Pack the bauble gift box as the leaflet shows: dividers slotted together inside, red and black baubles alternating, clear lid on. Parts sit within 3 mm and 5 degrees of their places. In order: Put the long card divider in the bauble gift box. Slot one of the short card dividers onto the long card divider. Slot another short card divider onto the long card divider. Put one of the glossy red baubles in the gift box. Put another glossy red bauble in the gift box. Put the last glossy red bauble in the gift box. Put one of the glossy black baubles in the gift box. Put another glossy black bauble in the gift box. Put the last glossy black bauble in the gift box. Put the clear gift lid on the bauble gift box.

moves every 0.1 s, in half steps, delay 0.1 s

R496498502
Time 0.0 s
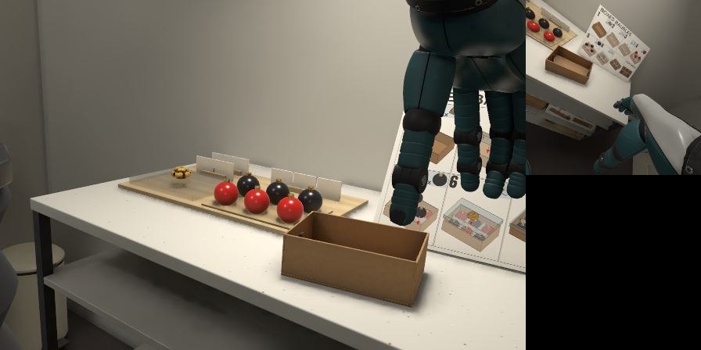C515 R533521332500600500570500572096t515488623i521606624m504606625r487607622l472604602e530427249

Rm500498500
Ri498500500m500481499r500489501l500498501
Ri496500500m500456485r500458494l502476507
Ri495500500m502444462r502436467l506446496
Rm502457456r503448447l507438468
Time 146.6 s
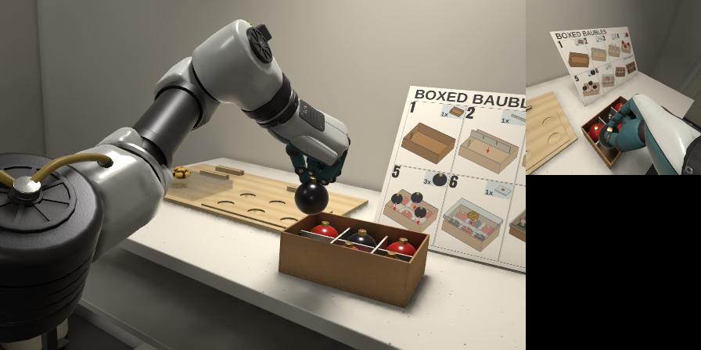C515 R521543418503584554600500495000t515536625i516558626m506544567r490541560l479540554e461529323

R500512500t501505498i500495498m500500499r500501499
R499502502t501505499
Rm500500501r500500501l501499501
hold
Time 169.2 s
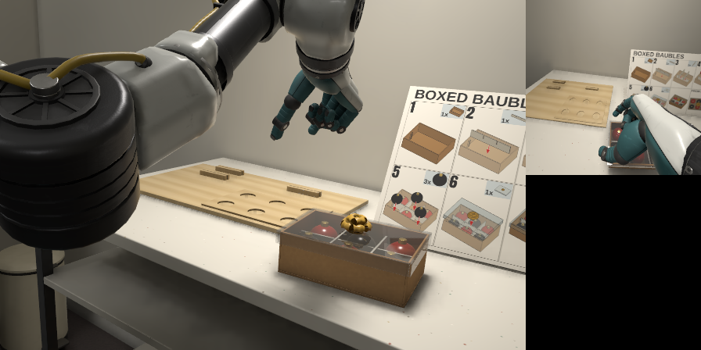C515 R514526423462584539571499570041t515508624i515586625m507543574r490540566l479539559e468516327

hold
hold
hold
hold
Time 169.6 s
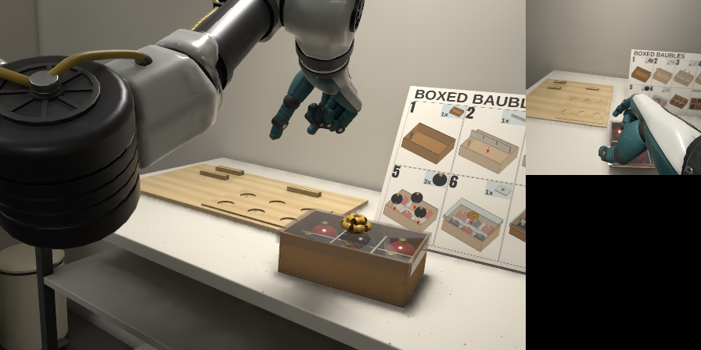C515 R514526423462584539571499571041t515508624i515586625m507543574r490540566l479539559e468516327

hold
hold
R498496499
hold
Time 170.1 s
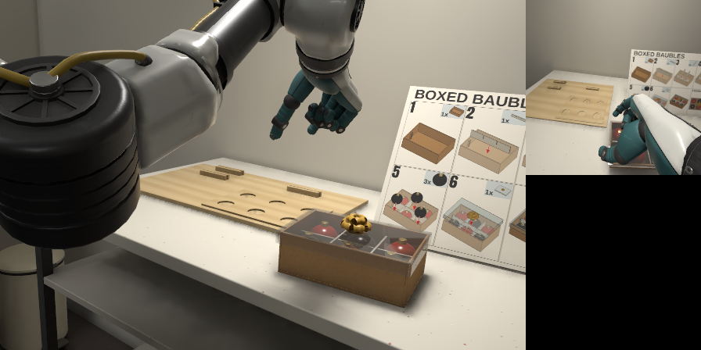C515 R514526423462584539571499571041t515508624i515586625m507543574r490540566l479539559e468516327

hold
hold
hold
hold
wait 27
done
